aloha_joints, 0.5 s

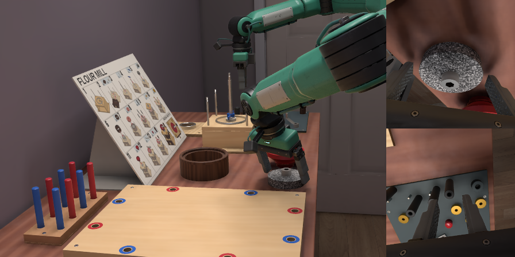R joints 93 61 -103 100 -91 79 -140, 582 -375 926, 0 0 -100, -1 -100 0, 34. L joints 78 65 -106 122 -87 62 -73, 393 247 828, -22 -30 -93, 82 -58 -1, 104. Torso joints 639. Base. Camera 317 1379 1253, 24 -93 -26, -97 -24 -6
[1.359, 1.133, -1.852, 2.128, -1.526, 1.087, -1.272, 0.95, 1.616, 1.056, -1.795, 1.741, -1.580, 1.385, -2.447, 0.31, 0.639, 0.000, 0.000, 0.000]

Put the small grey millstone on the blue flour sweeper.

[1.360, 1.122, -1.887, 2.114, -1.540, 1.054, -1.284, 0.95, 1.616, 1.057, -1.795, 1.742, -1.580, 1.385, -2.447, 0.31, 0.639, 0.000, 0.000, 0.000]
